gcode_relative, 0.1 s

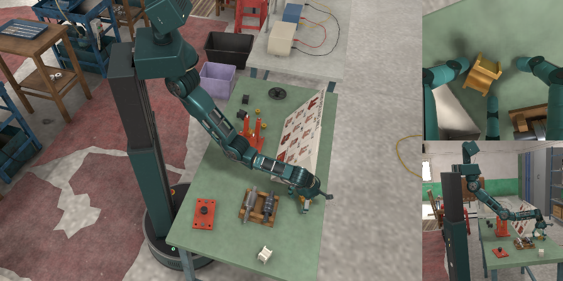R 540 -295 22, 0 0 -100, -96 -29 0, 73, tips 0 -45 153, 38 22 153, -39 22 152. Base. Camera 93 -958 1233, 6 66 -75, 99 -12 -2

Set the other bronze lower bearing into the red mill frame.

G91 G1 X0.0 Y0.0 Z0.0 A0.0 B0.0 C0.0 S73.1
